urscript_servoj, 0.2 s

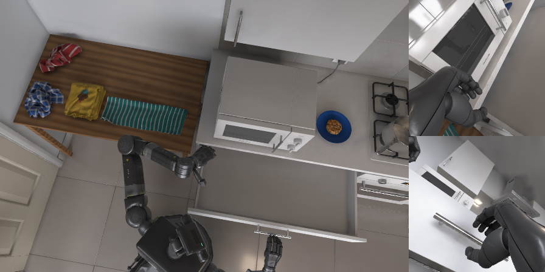R joints 32 85 -84 104 64 82 -3, 395 -350 805, 85 49 -21, 18 10 98, 39, tips 15 20 124, 21 74 125, 4 73 125, -12 71 121, -27 72 109. L joints 110 50 -68 128 68 -90 65, 469 144 1033, 21 -3 -98, -96 17 -21, 25, tips 15 -27 124, 21 -67 126, 4 -67 125, -12 -67 122, -28 -69 109. Torso joints 178. Base. Camera 117 -24 2441, 29 17 -94, 62 -78 5
servoj([0.5554, 1.4760, -1.4663, 1.8088, 1.1170, 1.4243, -0.0599]) # right
rq_move(152) # right
set_thumb([0.015, 0.020, 0.124]) # right
set_index([0.021, 0.074, 0.125]) # right
set_middle([0.004, 0.073, 0.125]) # right
set_ring([-0.012, 0.071, 0.121]) # right
set_little([-0.027, 0.072, 0.109]) # right
servoj([1.9237, 0.8781, -1.1894, 2.2273, 1.1951, -1.5693, 1.1268]) # left
rq_move(189) # left
set_thumb([0.015, -0.027, 0.124]) # left
set_index([0.021, -0.067, 0.126]) # left
set_middle([0.004, -0.067, 0.125]) # left
set_ring([-0.012, -0.067, 0.122]) # left
set_little([-0.028, -0.069, 0.109]) # left
set_torso([0.178])
set_base([0.000, 0.000, 0.0000])

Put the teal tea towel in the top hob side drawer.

servoj([0.5433, 1.4871, -1.4729, 1.8076, 1.1115, 1.4470, -0.0566]) # right
rq_move(144) # right
set_thumb([0.015, 0.019, 0.125]) # right
set_index([0.021, 0.075, 0.125]) # right
set_middle([0.004, 0.075, 0.125]) # right
set_ring([-0.013, 0.076, 0.122]) # right
set_little([-0.027, 0.078, 0.109]) # right
rq_move(190) # left
set_middle([0.004, -0.066, 0.126]) # left
set_ring([-0.012, -0.068, 0.122]) # left
set_little([-0.027, -0.069, 0.109]) # left
set_base([0.000, 0.000, 0.0005])
